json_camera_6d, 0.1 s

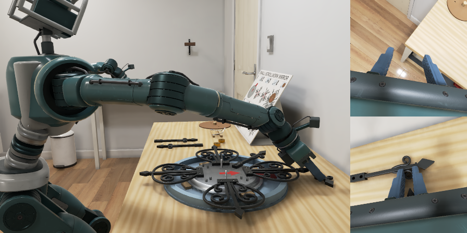R 392 159 808, 68 72 13, -4 21 -98, 16. L -189 -101 1504, 61 68 42, 42 18 -89, 59. Base. Camera 1148, -3 -98 -20
{"right": {"position": [0.392, 0.159, 0.808], "rotation": [0.732, -0.660, -0.166, -0.037, 0.205, -0.978], "gripper": 0.016}, "left": {"position": [-0.189, -0.101, 1.504], "rotation": [0.677, -0.715, 0.175, 0.415, 0.175, -0.893], "gripper": 0.059}, "base": [0.000, 0.000, 0.000]}

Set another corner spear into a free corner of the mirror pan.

{"right": {"position": [0.391, 0.145, 0.805], "rotation": [0.733, -0.660, -0.166, -0.036, 0.207, -0.978], "gripper": 0.000}, "left": {"position": [-0.188, -0.101, 1.504], "rotation": [0.677, -0.715, 0.175, 0.415, 0.176, -0.893], "gripper": 0.059}, "base": [0.000, 0.000, 0.000]}
